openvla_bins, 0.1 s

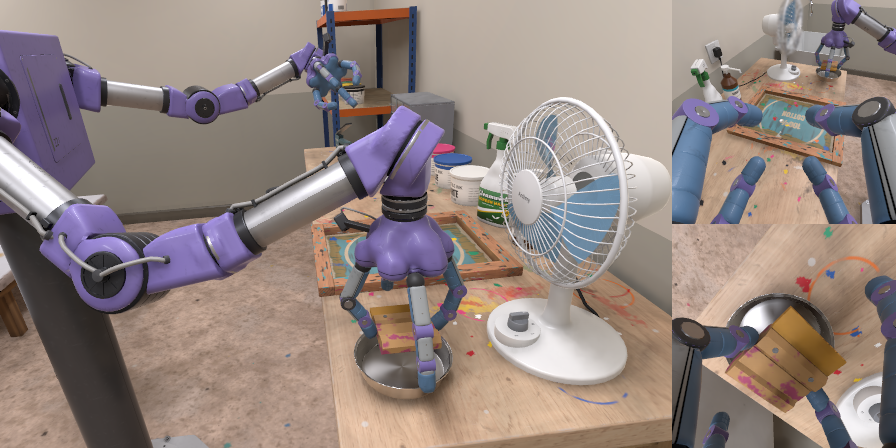R 102 150 626, 6 91 40, 99 -10 7, 79, tips 0 -49 178, 115 0 177, 0 49 178, -115 0 177. L 23 -384 1218, 41 63 -65, -57 -38 -73, 70, tips 0 45 179, 45 0 179, 0 -45 179, -45 0 179. Camera 485, -6 -91 -40

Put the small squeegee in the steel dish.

128 129 128 128 128 129 84 128 128 128 128 128 128 128 128 128 128 128 128 128 128 128 128 128 128 91 128 128 128 128 128 128 128 128 128 128 128 128
